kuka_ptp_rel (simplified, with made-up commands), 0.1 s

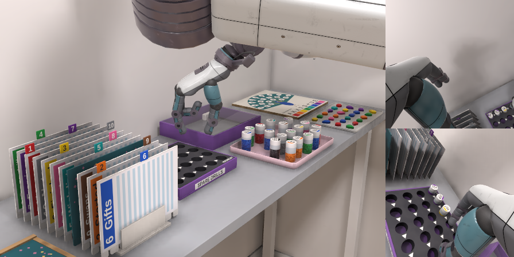R joints 107 43 -87 92 70 -49 19, 844 -125 899, 1 -1 -100, 82 57 1, 24, tips 22 27 153, 22 89 155, 9 54 92. L joints 122 24 -55 85 58 -105 47, 831 65 1325, 0 0 -100, -100 0 0, 119, tips 22 14 152, 30 -130 154, 6 -130 154. Torso joints 428. Camera 145 890 1325, 54 -78 -33, -82 -57 0

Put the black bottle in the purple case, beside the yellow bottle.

R: PTP_REL {A1 -0.62, A2 2.77, A3 0.48, A4 2.07, A5 2.14, A6 0.53, A7 -3.36}
R: GRIP(23.9)
L: PTP_REL {A1 0.03, A2 -0.07, A3 -0.03, A4 -0.03, A5 -0.03, A6 -0.02, A7 0.03}
